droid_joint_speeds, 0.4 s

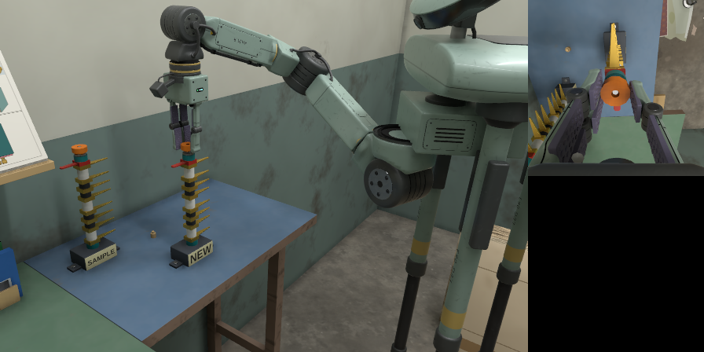R joints 53 119 -70 91 -59 107 -8, 688 2 292, -1 0 -100, -82 57 1, 29. Torso joints 592. Base. Camera 460 923 608, 6 -92 -39, -100 -8 3

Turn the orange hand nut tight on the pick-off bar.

[0.01, 0.00, 0.01, 0.00, -0.01, 0.00, 2.02, 0.84, -0.003, 0.000, 0.000, 0.000]
